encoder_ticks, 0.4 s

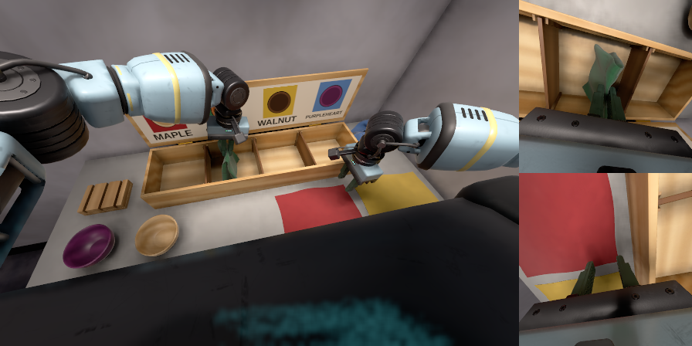R joints 104 72 -102 122 -101 77 -38, 380 -345 75, -1 -1 -100, 100 0 -1, 40. L joints 118 0 -115 67 104 -80 63, 537 14 127, 0 18 -98, 0 98 18, 8. Torso joints 463. Base. Head -12 55. Camera 148 -14 549, 56 -11 -82, -20 -98 0
3227,2864,886,3437,899,2921,1616,40,3395,2046,741,2811,3232,1133,2766,8,463,0,0,2048,1917,2679

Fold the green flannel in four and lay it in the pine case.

3227,2864,886,3437,899,2921,1616,40,3395,2046,741,2812,3232,1134,2766,4,463,0,0,2048,1917,2678
